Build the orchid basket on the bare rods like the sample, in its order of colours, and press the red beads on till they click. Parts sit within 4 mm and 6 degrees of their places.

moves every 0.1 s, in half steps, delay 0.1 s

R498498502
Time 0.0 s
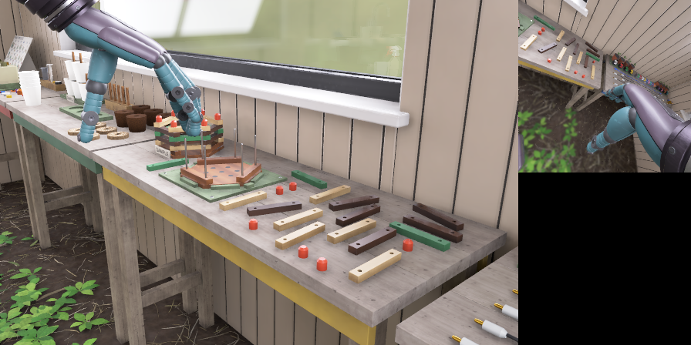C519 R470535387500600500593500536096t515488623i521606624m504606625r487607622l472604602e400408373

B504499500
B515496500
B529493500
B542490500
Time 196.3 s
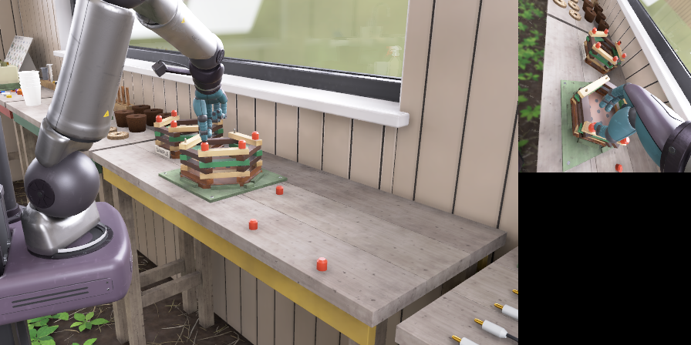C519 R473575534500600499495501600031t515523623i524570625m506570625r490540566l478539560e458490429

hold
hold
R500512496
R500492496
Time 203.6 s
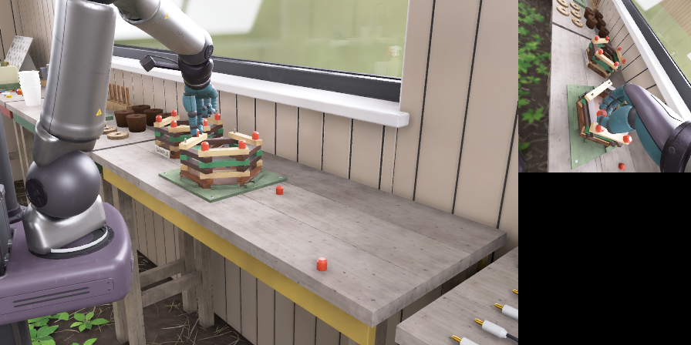C519 R465571536500600503495497600009t516539624i522565625m504561625r490540566l478539560e451488429

R467512550
R482510525
hold
R498500500
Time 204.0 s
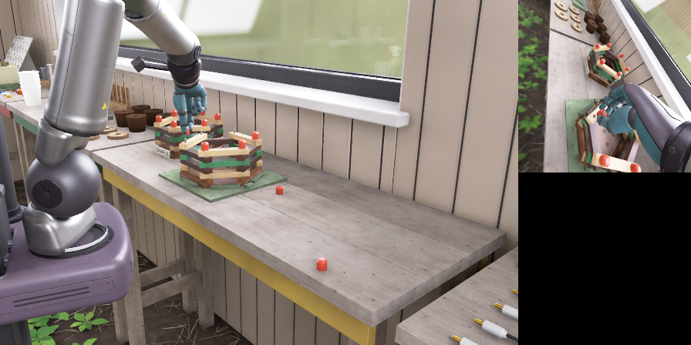C519 R459573545500600503495497600009t516539624i522565625m504561625r490540566l478539560e451487435

hold
hold
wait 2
R500498496
R500498494
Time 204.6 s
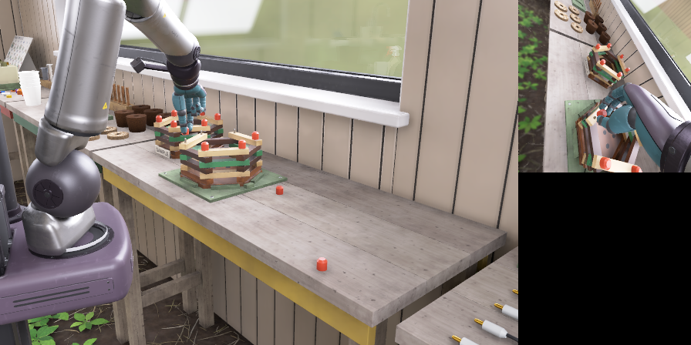C519 R459573545500600504495496600009t516539624i522565625m504561625r490540566l478539560e451487436

hold
hold
hold
R498510496
R498520496
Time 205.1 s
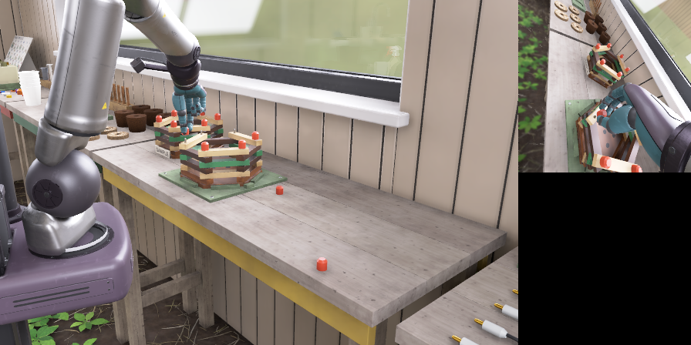C519 R459573545500600504495496600009t516539624i522565625m504561625r490540566l478539560e451487435

R498528496
R498526498
R498518498
hold
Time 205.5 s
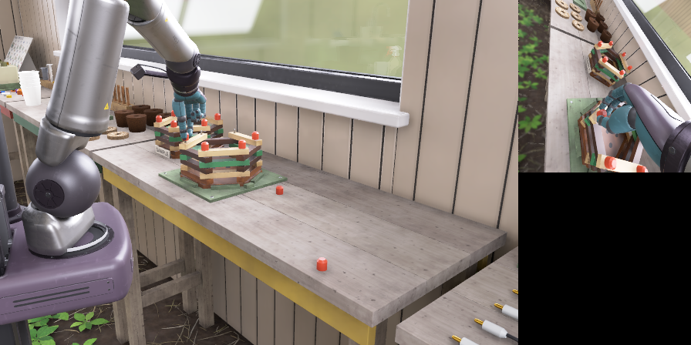C519 R459577544500600503495497600009t516539624i522565625m504561625r490540566l478539560e453488436

R500500496500500500500
R500500496
hold
Rt500510496i499494498m500496498
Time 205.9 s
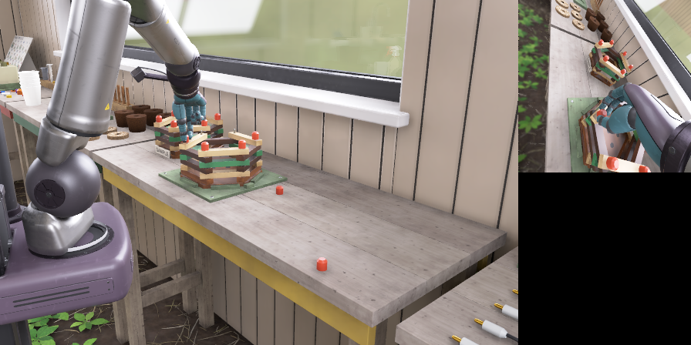C519 R459578544500600503495497600009t516539624i522565625m504562625r490540566l478539560e453488437

Rt500503499i500498500m500498500
R500498498t500499500i500501500m500501500
R500496498t500497500i500503500m500503500
R500492498t500495500i500505500m500505500
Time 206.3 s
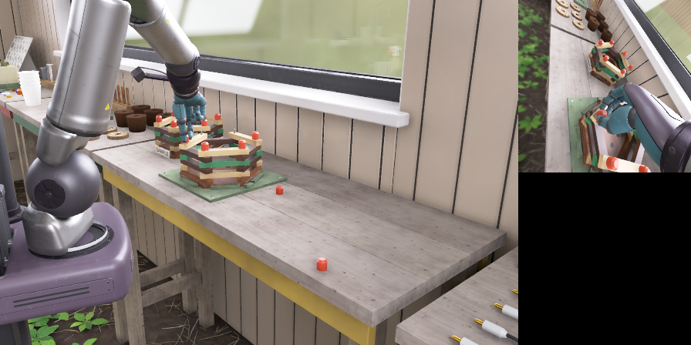C519 R459578544500600503495497600012t516538624i522567625m503563625r490540566l478539560e453488437

R500482500496500500500t499485500i501510500m501510500
R498472502494500498500t499487500i501506500m502506500
R499466510494500498500t499492500i501500500m502502500
R497468520i501495500m502499500
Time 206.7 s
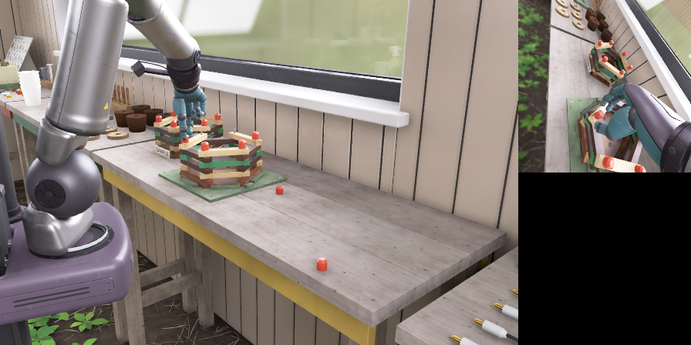C519 R459575545500600501495499600033t515525624i522575625m505571625r490540566l478539560e452488437

R498480532
R499494538
R498508528
R499518514
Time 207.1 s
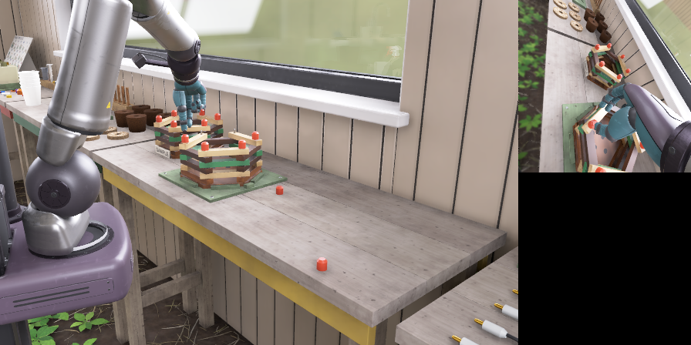C519 R459572551500600500495500600031t515524624i523570625m506570625r490540566l478539560e452488441

R498522502
R500526496
R500528496
R500534496
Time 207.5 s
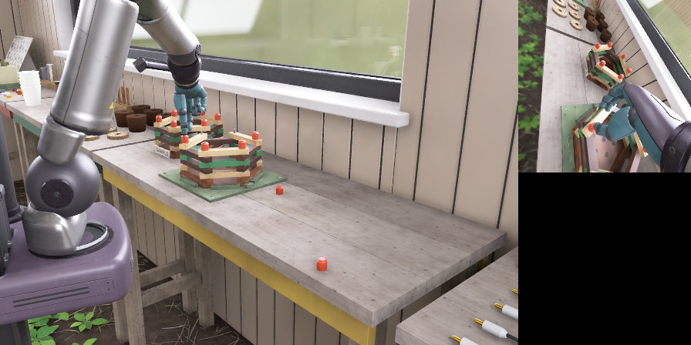C519 R459575552500600500495500600031t515524624i523570625m506570625r490540566l478539560e454489444

R500536496
hold
hold
hold
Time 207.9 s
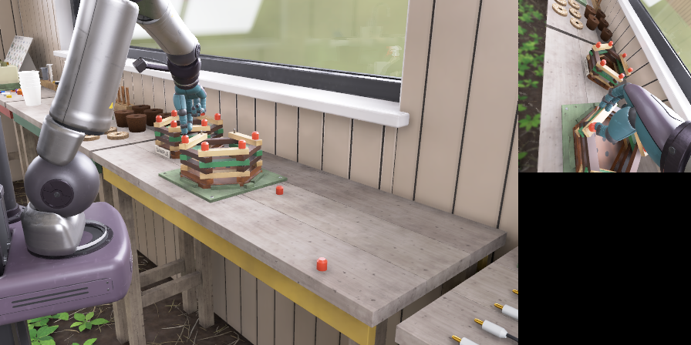C519 R459575552500600499496501600031t515524623i523570625m506570625r490540566l478539560e455489445

R500512496t500500502
R502492496
R505474490
R511462479t500498501
R527466448t500499500
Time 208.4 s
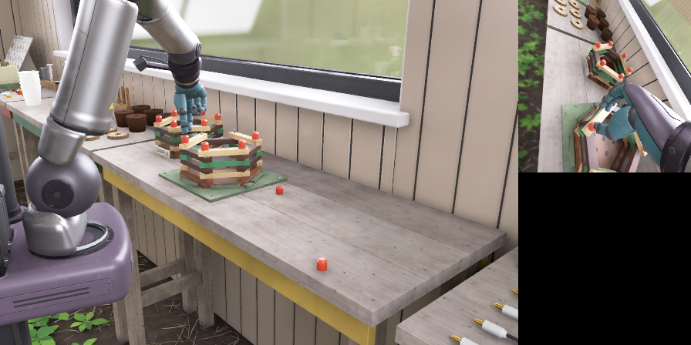C519 R459574551500600498495502600031t515524625i523570625m506570625r490540566l478539560e454489443

R547482419
R559496398t500500499
R563500394
R563504392
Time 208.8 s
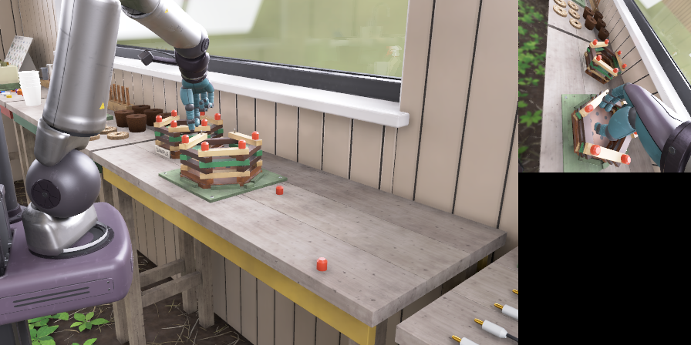C519 R466570540500600500495500600031t515523625i523570625m506570625r490540566l478539560e449487432

R565508389
R567512387
R567516387
R567522389
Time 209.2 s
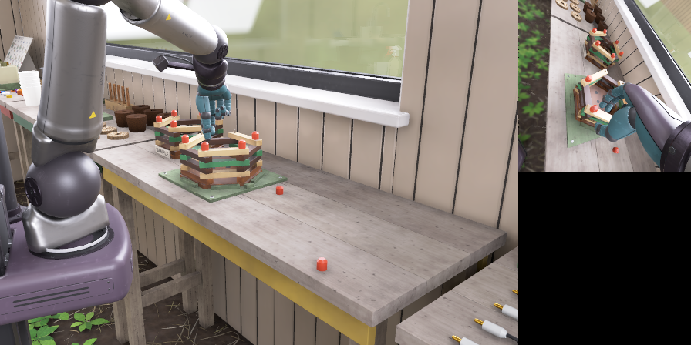C519 R477571521500600500495500600031t515524624i523570625m506570625r490540566l478539560e450490416

R565526389
R563528390
R563528392
R563530392
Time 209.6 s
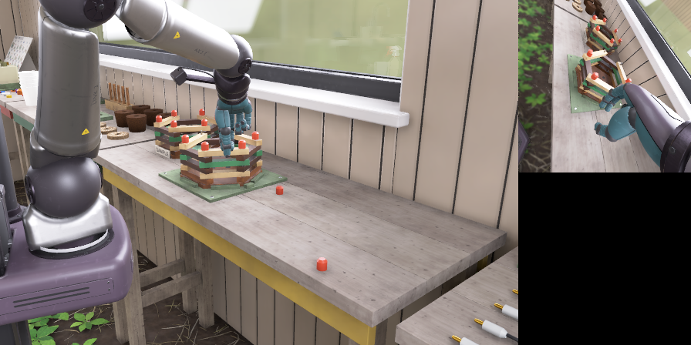C519 R489575501500600501495499600031t515524624i523570625m506570625r490540566l478539560e452496401

R563530392
R563530392
R563530392
R563530394
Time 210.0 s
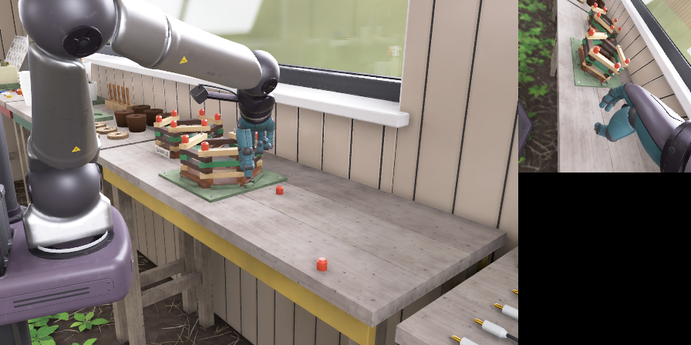C519 R502581479500600501495499600031t515524624i523570625m506570625r490540566l478539560e452506386

R563530394
R563530394
R563530392
R563528392
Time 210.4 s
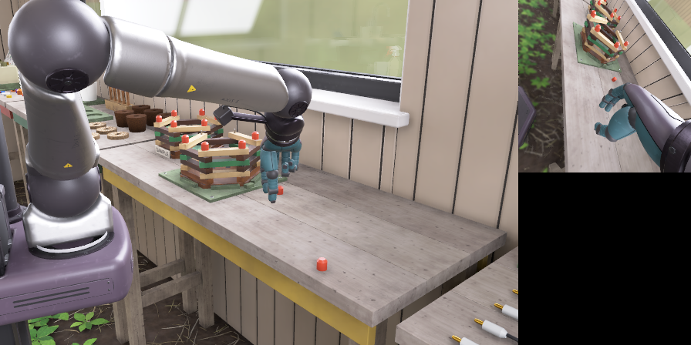C519 R513586463500600501495499600031t515524624i523570625m506570625r490540566l478539560e453512380

R563528394
R561528398
R558528402
R547522419
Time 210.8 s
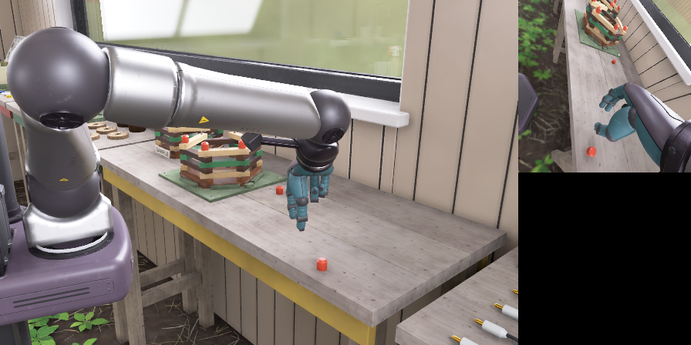C519 R524591444500600501495499600031t515524624i523570625m506570625r490540566l478539560e455520374

R534516440
R520508467
hold
R502500498
